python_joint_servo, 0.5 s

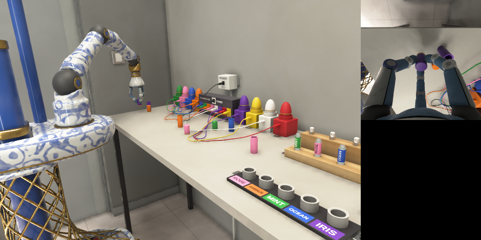R joints -44 48 -5 72 4 59 69, 498 372 75, 1 0 -100, 86 -51 1, 19, tips 0 -17 147, 16 8 148, -16 8 147. Torso joints 553. Base. Camera -77 -1142 360, 48 84 -26, 86 -51 -7
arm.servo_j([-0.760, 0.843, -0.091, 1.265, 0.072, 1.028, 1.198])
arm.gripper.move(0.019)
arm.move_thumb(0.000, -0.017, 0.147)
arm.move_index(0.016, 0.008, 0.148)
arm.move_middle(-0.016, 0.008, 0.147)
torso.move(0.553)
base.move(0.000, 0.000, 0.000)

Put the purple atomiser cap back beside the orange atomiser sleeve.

arm.servo_j([-0.625, 0.590, -0.109, 1.624, 0.067, 0.926, 1.035])
arm.gripper.move(0.004)
arm.move_thumb(0.000, -0.010, 0.144)
arm.move_index(-0.003, 0.000, 0.138)
arm.move_middle(0.002, 0.002, 0.138)
